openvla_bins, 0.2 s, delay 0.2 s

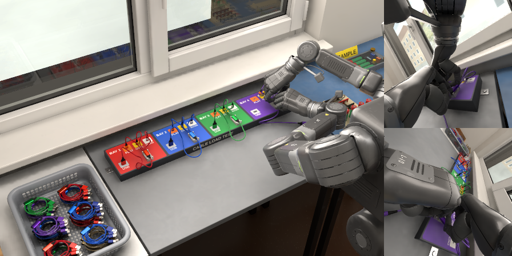R 288 -96 1786, -10 62 77, -89 30 -35, 0, tips 17 40 105, 20 50 107, 7 46 61, -10 43 55, -22 42 50. L 308 -86 1762, -48 19 86, 67 71 22, 0, tips 21 -44 80, 17 -48 125, 6 -43 75, -10 -40 66, -22 -39 59. Base. Camera 1160, 0 -75 -67

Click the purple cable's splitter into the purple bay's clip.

131 127 129 123 132 128 0 128 126 129 128 129 129 128 127 132 128 127 131 128 127 131 128 128 128 128 128 128 0 128 128 128 128 128 128 128 128 128 128 128 128 128 128 128 128 128 128
